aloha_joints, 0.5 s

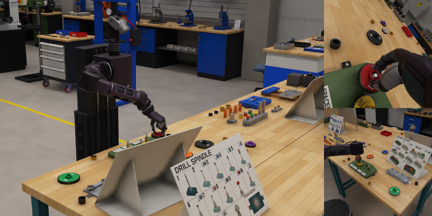R joints 100 51 -120 120 -126 40 -127, 468 -104 944, -2 1 -100, 82 58 -1, 21, tips 12 20 104, 20 54 105, 5 54 105, -9 36 47, -18 35 43. Torso joints 690. Base. Camera 1747 -1628 1671, -61 74 -29, 77 64 2
[1.742, 0.885, -2.086, 2.095, -2.193, 0.694, -2.225, 0.26, 0.012, 0.020, 0.104, 0.020, 0.054, 0.105, 0.005, 0.054, 0.105, -0.009, 0.036, 0.047, -0.018, 0.035, 0.043, 0.690, 0.000, 0.000, 0.000]

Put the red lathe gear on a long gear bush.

[1.704, 0.881, -2.084, 2.085, -2.237, 0.686, -2.207, 0.08, 0.014, 0.036, 0.100, 0.019, 0.045, 0.102, 0.005, 0.046, 0.102, -0.009, 0.036, 0.047, -0.018, 0.035, 0.043, 0.690, 0.000, 0.000, 0.000]
